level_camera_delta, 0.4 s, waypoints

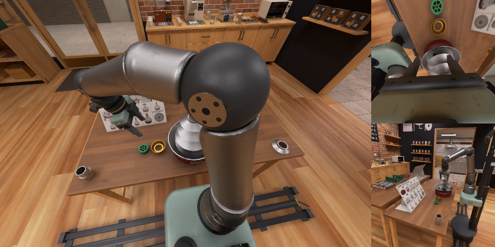R -189 406 320, 31 95 8, -8 -6 100, 70. Base. Camera 710, 0 77 63, 100 0 0

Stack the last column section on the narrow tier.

R387553463500510512500 B500500500
